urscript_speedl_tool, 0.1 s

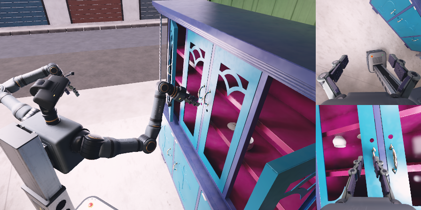R 222 620 949, 87 48 12, -6 -14 99, 30. L -608 726 1196, 30 95 12, 82 -19 -53, 106. Camera 1835, 0 56 83, 100 0 0

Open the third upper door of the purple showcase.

speedl(in_tool([-0.047, 0.079, 0.003, 0.31, -0.41, -0.25]), a=5) # right
rq_move(182) # right
speedl(in_tool([0.000, 0.000, 0.000, 0.00, 0.00, 0.00]), a=5) # left
rq_move(0) # left
